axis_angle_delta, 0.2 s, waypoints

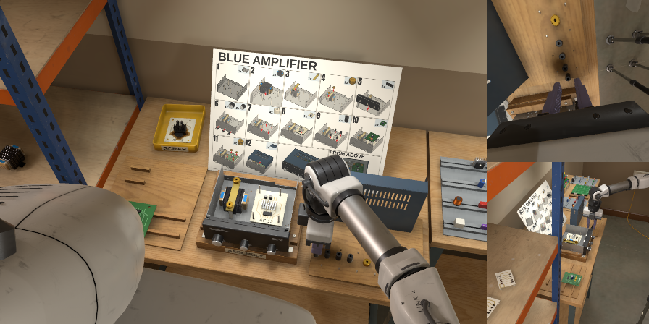R 603 -192 66, 1 0 -100, -100 -1 -1, 26. Base. Camera 75 -190 961, 61 17 -77, 21 -98 -4

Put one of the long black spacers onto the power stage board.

position: 0.0 0.0 -1.9; rotation: 0.23 0.47 -0.85 0.6
base: 0.0 0.0 0.0
